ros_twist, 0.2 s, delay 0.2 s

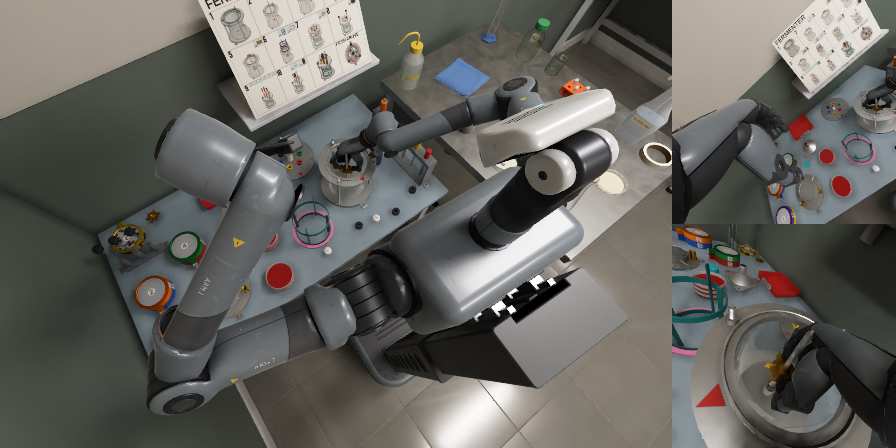R 536 -41 101, -19 16 -97, 75 66 -4, 17, tips 17 23 108, 26 69 109, 6 44 71, -13 41 62. L 330 299 606, 0 0 -100, -100 0 0, 59, tips 17 -9 124, 27 -84 125, 6 -85 125, -16 -86 121. Base. Camera 9 293 1043, 35 -19 -92, -51 -86 -2

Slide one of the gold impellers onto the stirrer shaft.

right_twist: {linear: {x: 0.000, y: 0.000, z: 0.000}, angular: {x: 0.00, y: 0.00, z: 0.00}}
right_gripper: {position: 0.022}
right_thumb: {thumb_x: 0.000, thumb_y: -0.008, thumb_z: 0.000}
right_index: {index_x: 0.000, index_y: 0.014, index_z: 0.000}
right_middle: {middle_x: 0.000, middle_y: 0.000, middle_z: 0.000}
right_ring: {ring_x: 0.000, ring_y: 0.000, ring_z: 0.000}
left_twist: {linear: {x: 0.000, y: 0.000, z: 0.000}, angular: {x: 0.00, y: 0.00, z: 0.00}}
left_gripper: {position: 0.060}
left_thumb: {thumb_x: 0.000, thumb_y: 0.000, thumb_z: 0.000}
left_index: {index_x: 0.000, index_y: 0.000, index_z: 0.000}
left_middle: {middle_x: 0.000, middle_y: 0.000, middle_z: 0.000}
left_ring: {ring_x: 0.000, ring_y: 0.000, ring_z: 0.000}
cmd_vel: {linear: {x: 0.000, y: 0.000}, angular: {z: 0.00}}
